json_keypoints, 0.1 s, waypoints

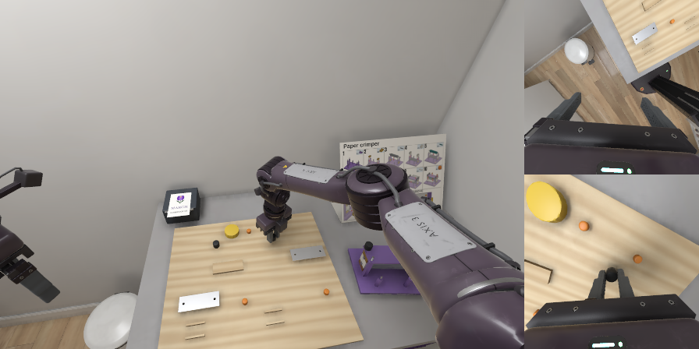R 605 -226 42, 0 0 -100, 35 -94 0, 21. L 453 272 350, 0 0 -100, -71 -70 1, 110. Base. Camera 139 -26 738, 73 -25 -64, -32 -95 0
{"right": {"points": [604.3, -225.9, 162.4, 597.7, -207.0, 42.3, 611.7, -245.3, 42.5]}, "left": {"points": [454.0, 272.4, 470.5, 407.0, 226.5, 350.8, 499.9, 317.4, 350.1]}, "base": [0.0, 0.0, 0.000]}

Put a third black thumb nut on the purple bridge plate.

{"right": {"points": [596.0, -237.6, 197.7, 589.5, -223.1, 77.7, 603.0, -251.9, 77.7]}, "left": {"points": [454.0, 271.9, 470.5, 407.1, 226.3, 350.7, 499.8, 317.4, 350.3]}, "base": [-0.2, -0.2, -0.001]}
